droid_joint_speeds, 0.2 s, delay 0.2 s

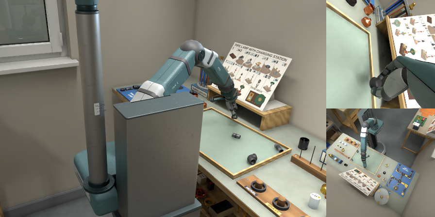R joints 70 51 78 8 -33, 297 -673 71, -26 -26 -93, 72 -70 0, 13, tips 16 27 124, 15 66 125, 6 44 64. Torso joints 664. Base. Camera -755 373 743, 79 -46 -41, -49 -87 3

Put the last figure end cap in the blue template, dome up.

[-0.11, 0.33, -0.64, 0.24, -0.35, 1.00, 0.000, 0.000, 0.000, 0.000, 0.000, 0.000, 0.000, 0.000, 0.000, 0.000, 0.000, 0.000, 0.00]
